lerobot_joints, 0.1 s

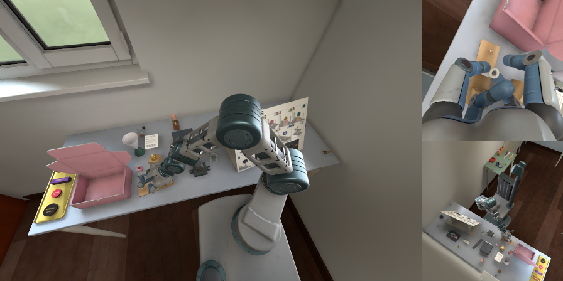R joints 37 -113 34 113 -4 -3 84, 296 404 869, 8 58 -81, 99 -13 0, 16, tips 0 -19 158, 39 0 158, 0 16 160, 24 0 98. Torso joints 593. Base. Head -6 54. Camera 12 156 1555, 58 -6 -81, -10 -100 0
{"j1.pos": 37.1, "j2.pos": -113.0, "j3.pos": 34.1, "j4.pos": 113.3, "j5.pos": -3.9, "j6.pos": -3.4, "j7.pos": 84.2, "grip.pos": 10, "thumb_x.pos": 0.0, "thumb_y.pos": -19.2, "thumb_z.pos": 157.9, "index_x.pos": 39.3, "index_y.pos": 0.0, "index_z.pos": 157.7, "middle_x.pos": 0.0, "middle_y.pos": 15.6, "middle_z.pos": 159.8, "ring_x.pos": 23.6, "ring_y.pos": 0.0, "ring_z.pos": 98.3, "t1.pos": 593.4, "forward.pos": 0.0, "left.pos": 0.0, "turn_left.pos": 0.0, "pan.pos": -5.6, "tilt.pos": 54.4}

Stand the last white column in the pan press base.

{"j1.pos": 37.1, "j2.pos": -112.7, "j3.pos": 31.0, "j4.pos": 113.4, "j5.pos": -3.9, "j6.pos": -0.1, "j7.pos": 84.8, "grip.pos": 1, "thumb_x.pos": 0.0, "thumb_y.pos": -13.2, "thumb_z.pos": 154.9, "index_x.pos": 39.0, "index_y.pos": 0.0, "index_z.pos": 157.6, "middle_x.pos": 0.0, "middle_y.pos": 12.3, "middle_z.pos": 157.7, "ring_x.pos": 23.3, "ring_y.pos": 0.0, "ring_z.pos": 98.8, "t1.pos": 593.5, "forward.pos": -0.2, "left.pos": 0.0, "turn_left.pos": 0.0, "pan.pos": -5.6, "tilt.pos": 54.4}
